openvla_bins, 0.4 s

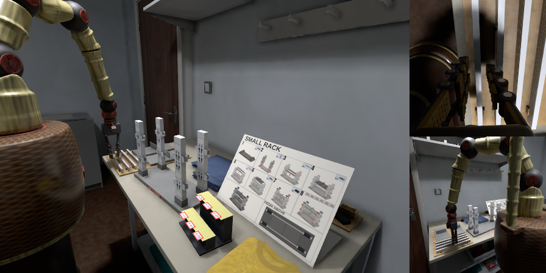R -518 99 1180, -1 96 29, 81 -16 57, 24. Base. Camera 514, 1 -96 -29

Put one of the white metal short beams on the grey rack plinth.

128 154 135 128 128 128 46 128 128 128
